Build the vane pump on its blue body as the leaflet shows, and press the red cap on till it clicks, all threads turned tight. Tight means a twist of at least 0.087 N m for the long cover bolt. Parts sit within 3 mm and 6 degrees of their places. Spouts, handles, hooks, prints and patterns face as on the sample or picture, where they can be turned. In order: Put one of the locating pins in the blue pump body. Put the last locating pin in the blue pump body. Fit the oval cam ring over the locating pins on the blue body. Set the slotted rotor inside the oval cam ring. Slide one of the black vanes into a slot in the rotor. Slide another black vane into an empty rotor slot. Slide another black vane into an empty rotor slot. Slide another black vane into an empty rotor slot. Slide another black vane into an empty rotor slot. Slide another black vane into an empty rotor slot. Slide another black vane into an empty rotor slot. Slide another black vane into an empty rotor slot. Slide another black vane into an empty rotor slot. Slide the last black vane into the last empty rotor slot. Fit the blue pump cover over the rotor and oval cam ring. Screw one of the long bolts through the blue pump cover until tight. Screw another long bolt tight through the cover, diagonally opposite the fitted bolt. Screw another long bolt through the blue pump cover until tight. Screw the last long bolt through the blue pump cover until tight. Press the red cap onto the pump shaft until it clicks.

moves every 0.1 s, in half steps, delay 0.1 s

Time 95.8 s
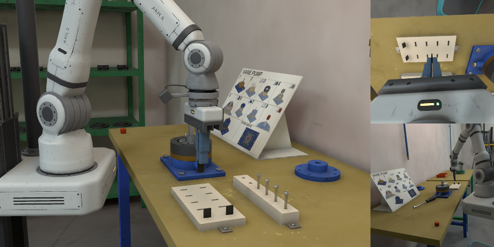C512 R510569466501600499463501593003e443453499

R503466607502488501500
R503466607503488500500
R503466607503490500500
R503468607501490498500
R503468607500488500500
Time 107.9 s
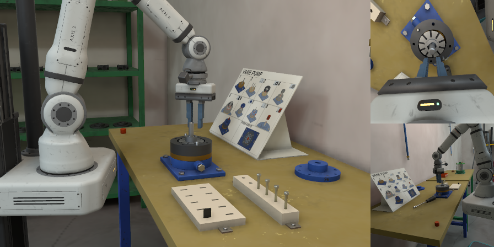C512 R507565538501600499405501531020e435450517

R503416440500516500500
R505440416500522500500
R507466400500528500500
R507494393500530500500
R507514390497530500500
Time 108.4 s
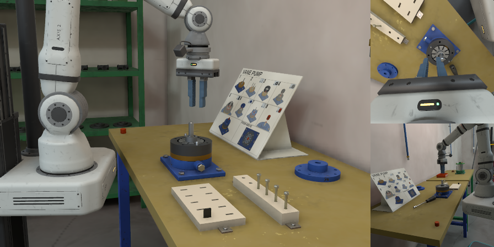C512 R509546517501600501413501549020e424449512

R505524389497530500500
R505528389500530500500
R507530390500530500500
R507530390497530500500
R507530390497528500500
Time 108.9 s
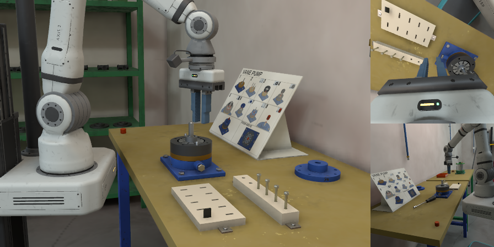C512 R510551490501600501428500569020e429449509

R507528390497528500500
R507528390498530499500
R507530390498530499500
R506536392500530500500
R506546398499528502500
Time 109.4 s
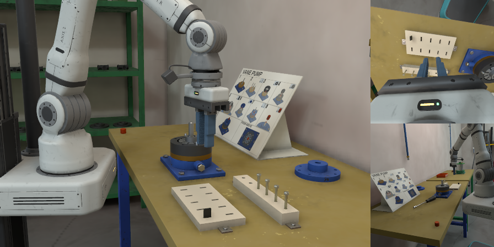C512 R512559461501600500449501586020e441452499

R505564409497524500500
R505580426498520499500
R504590451498514499500
R501590471499508502500
R501572488
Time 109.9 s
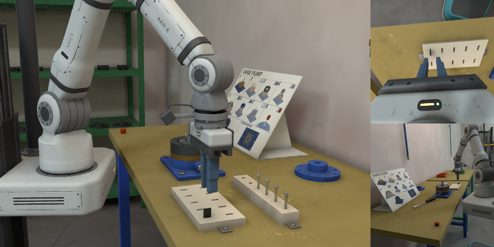C512 R513579438501600500468500595020e454460483

R500548497498500499500
R499522502
hold
hold
R500500500500500500480
hold
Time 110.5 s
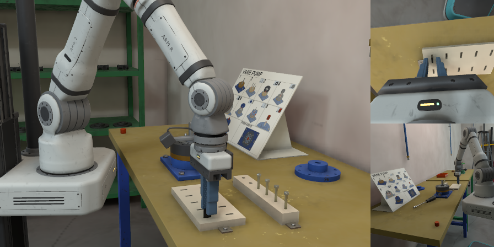C512 R513587437501600499468501595020e459464479

hold
hold
hold
hold
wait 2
R500484500
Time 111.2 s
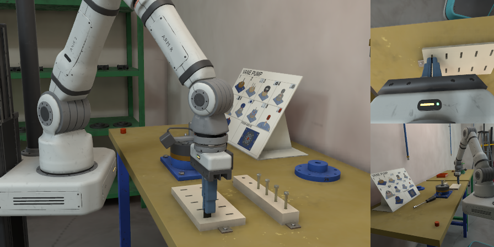C512 R513587437501600499469501595003e459464479

R500464503
R499440514500494500500
R497426530500486500500
R495430554500476500500
R491444573502468501500
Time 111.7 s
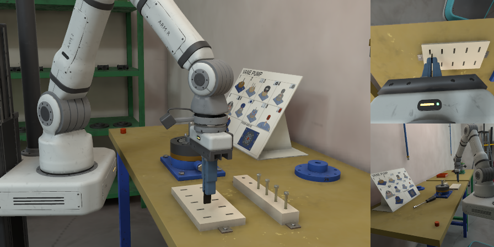C512 R513578439501600499466501594003e453459484

R489456582502464501500
R491460583500462500500
R491462583500462500500
R491464583502462501500
R492464581502462501500
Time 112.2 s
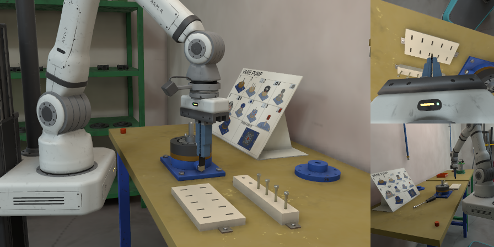C512 R510563462501600499436502577003e442452498

R492462581502464501500
R491462583503464500500
R491462583503462500500
R491464583500462500500
R493464582500464500500
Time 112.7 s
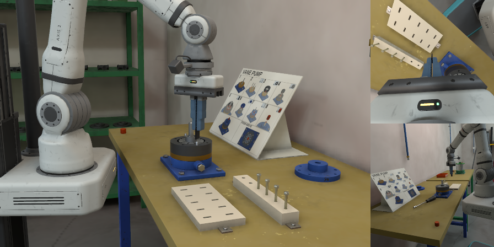C512 R508553484501600500413501550003e429449508

R492462581502464501500
R492462581502462501500
R491466583503462500500
R492470584503464500500
R493478582500464500500
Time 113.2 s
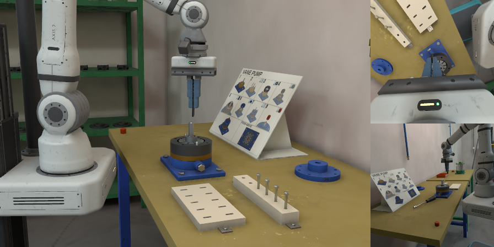C512 R506544504501600499402501520003e419448511

R493488582500462500500
R492506581502462501500
R491526578502464501500
R493556570503470500500
R495578556501476498500
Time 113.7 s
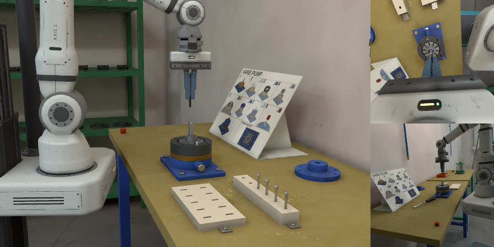C512 R503543529501600499402500482003e419448512

R495590536500484500500
R497588520500490500500
R500568507
R499542502
R500520500
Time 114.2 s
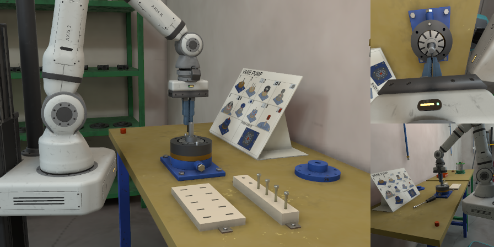C512 R502564538501600500405501468003e431449516

hold
hold
hold
R498500499
R500504500
R500508500
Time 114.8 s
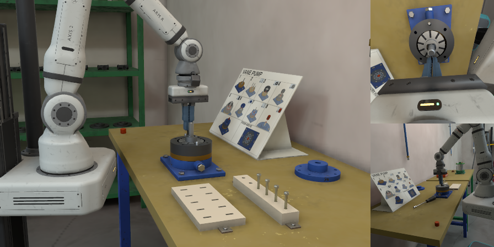C512 R502567538501600500405501469003e432450516

R500512500
R500516500
R500520500
R500520500
R500518500
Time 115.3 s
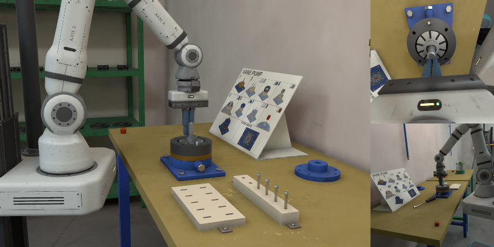C512 R502571538501600500405501469003e435450517

hold
hold
hold
R500500500500500500540
R500500500502500501540
R500500500500500500540
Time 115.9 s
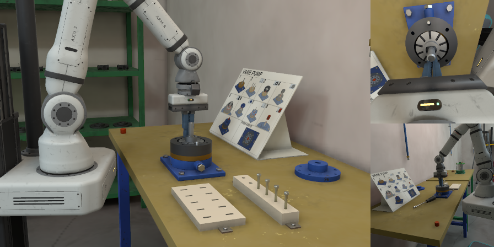C512 R502573538501600500405501469003e437451518

R500498500500500500540
R500498500500500500540
R501500498500500500540
R500500500500500500540
R500500500500500500533
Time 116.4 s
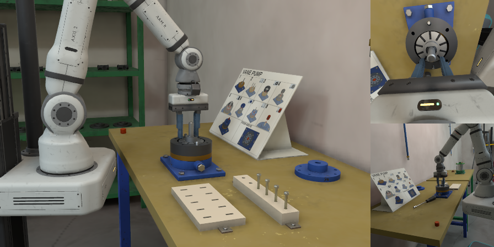C512 R502573538501600500405501469043e437451518

hold
hold
hold
hold
R500496500
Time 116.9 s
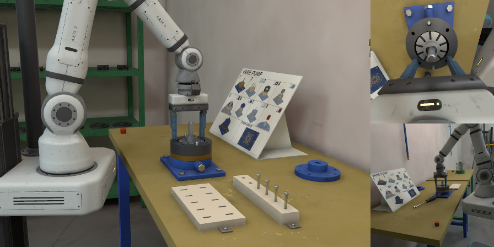C512 R502573538501600500405501469076e437451518

R500482500
R500464500
R506438499
R515418496
R536410492500498500500
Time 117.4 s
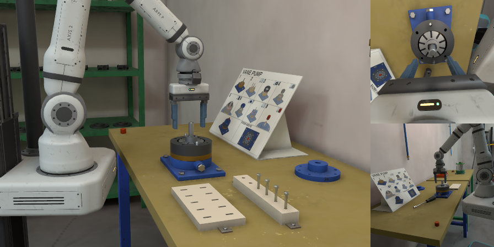C512 R503563538501600500405501469076e432450516

R560418487
R583446482500496500500
R598474478
R605502476500496500500
R605520476500496500500
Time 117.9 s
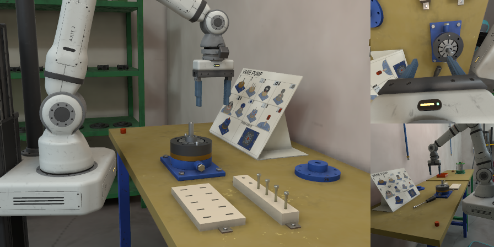C512 R520548534501600500406501467076e437450516

R604530478
R604534478500496500500
R602536476
R604536475500496497500
R602534476500496497500
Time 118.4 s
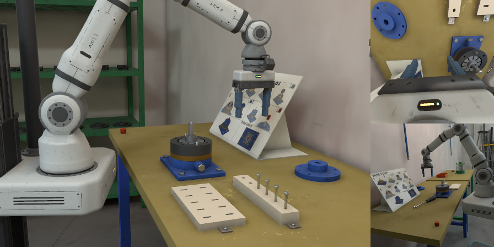C512 R551556527500600500407500463076e463460517

R604534478
R604536478501496498500
R602536476
R602536476498496499500
R598540478
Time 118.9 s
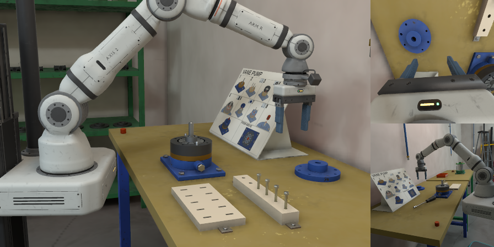C512 R578565521500600501408501460076e487477516

R583554482500498497500
R560562487501498498500
R532556494
R514542498
R503518500
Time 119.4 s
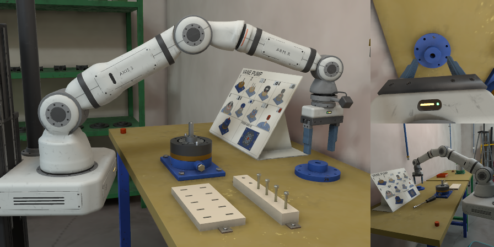C512 R595579517500600500409500458076e503498514

hold
hold
hold
hold
R497512500
R497524500
